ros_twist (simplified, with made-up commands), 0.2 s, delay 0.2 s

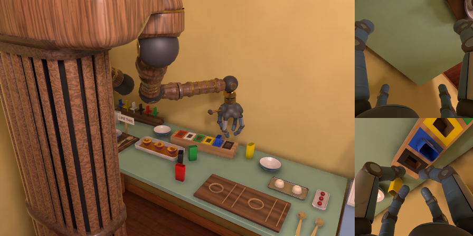R 726 -271 139, 11 -6 -99, 99 -4 11, 54, tips 0 -37 179, 27 0 179, 0 37 179, -27 0 179. L 528 600 150, 0 0 -100, 0 -100 0, 195, tips 0 110 179, 110 0 179, 0 -110 179, -110 0 179. Base. Camera -648 -739 898, 78 46 -43, 51 -86 1

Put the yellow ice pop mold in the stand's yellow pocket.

right_twist: {linear: {x: 0.027, y: -0.185, z: -0.025}, angular: {x: 0.16, y: 0.17, z: -0.43}}
right_gripper: {position: 0.055}
right_thumb: {thumb_x: 0.000, thumb_y: 0.000, thumb_z: 0.000}
right_index: {index_x: 0.000, index_y: 0.000, index_z: 0.000}
right_middle: {middle_x: 0.000, middle_y: 0.000, middle_z: 0.000}
right_ring: {ring_x: 0.000, ring_y: 0.000, ring_z: 0.000}
left_twist: {linear: {x: 0.000, y: 0.000, z: 0.000}, angular: {x: 0.00, y: 0.00, z: 0.00}}
left_gripper: {position: 0.195}
left_thumb: {thumb_x: 0.000, thumb_y: 0.000, thumb_z: 0.000}
left_index: {index_x: 0.000, index_y: 0.000, index_z: 0.000}
left_middle: {middle_x: 0.000, middle_y: 0.000, middle_z: 0.000}
left_ring: {ring_x: 0.000, ring_y: 0.000, ring_z: 0.000}
cmd_vel: {linear: {x: 0.000, y: 0.000}, angular: {z: 0.00}}
